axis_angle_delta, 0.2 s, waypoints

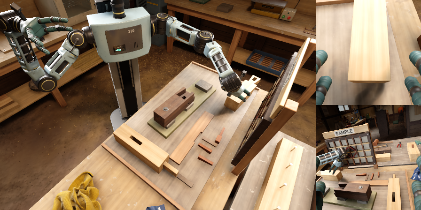R 327 -290 504, 72 69 -7, 67 -71 -22, 112, tips 19 -66 131, 19 66 131, -19 66 131, -19 -66 131. L 552 472 143, -25 63 -73, 93 37 0, 97, tips 19 57 131, 19 -57 131, -19 -57 131, -19 56 131. Base. Camera 1024 -178 807, -62 25 -75, 38 93 0

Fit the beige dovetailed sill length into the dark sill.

right position: 0.0 0.0 0.0
left position: -0.6 1.6 0.0; gripper: 9.7; thumb: 0.0 0.0 0.0; index: 0.0 0.0 0.0; middle: 0.0 0.0 0.0; ring: 0.0 0.0 0.0
